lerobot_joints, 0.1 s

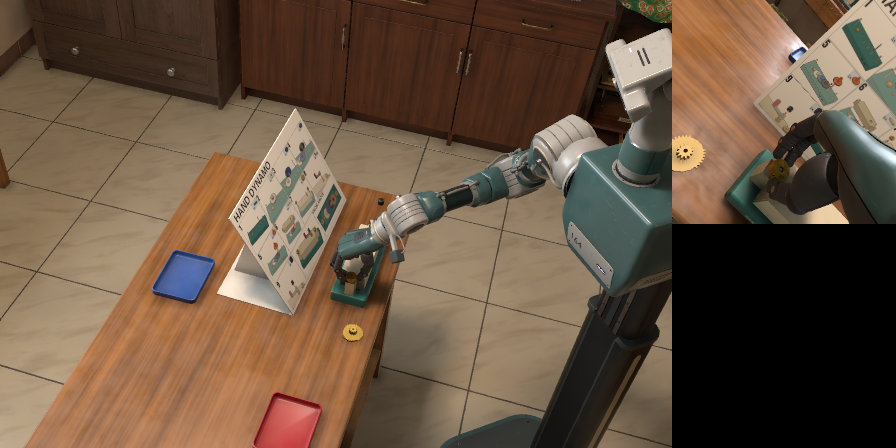R joints -23 36 8 119 12 -67 40, 391 -357 88, 0 -2 -100, 90 -44 1, 21, tips 16 29 124, 24 65 125, 6 64 125, -10 43 56, -22 42 51. Torso joints 806. Base. Camera 983 747 1481, -31 -64 -70, -92 39 6
{"j1.pos": -22.5, "j2.pos": 35.7, "j3.pos": 8.4, "j4.pos": 119.5, "j5.pos": 12.1, "j6.pos": -66.9, "j7.pos": 40.4, "grip.pos": 22, "thumb_x.pos": 15.7, "thumb_y.pos": 28.6, "thumb_z.pos": 124.4, "index_x.pos": 23.6, "index_y.pos": 65.3, "index_z.pos": 125.0, "middle_x.pos": 5.6, "middle_y.pos": 64.0, "middle_z.pos": 125.2, "ring_x.pos": -10.1, "ring_y.pos": 43.1, "ring_z.pos": 56.0, "little_x.pos": -21.9, "little_y.pos": 41.8, "little_z.pos": 50.8, "t1.pos": 805.6, "forward.pos": 0.0, "left.pos": 0.0, "turn_left.pos": 0.0}

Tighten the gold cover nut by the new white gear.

{"j1.pos": -28.8, "j2.pos": 50.8, "j3.pos": 8.4, "j4.pos": 115.4, "j5.pos": 35.3, "j6.pos": -48.8, "j7.pos": 20.9, "grip.pos": 26, "thumb_x.pos": 15.4, "thumb_y.pos": 27.7, "thumb_z.pos": 124.3, "index_x.pos": 23.6, "index_y.pos": 67.5, "index_z.pos": 124.9, "middle_x.pos": 5.6, "middle_y.pos": 65.4, "middle_z.pos": 125.0, "ring_x.pos": -10.7, "ring_y.pos": 42.5, "ring_z.pos": 55.8, "little_x.pos": -21.1, "little_y.pos": 41.0, "little_z.pos": 51.5, "t1.pos": 805.6, "forward.pos": 0.1, "left.pos": 0.0, "turn_left.pos": 0.0}
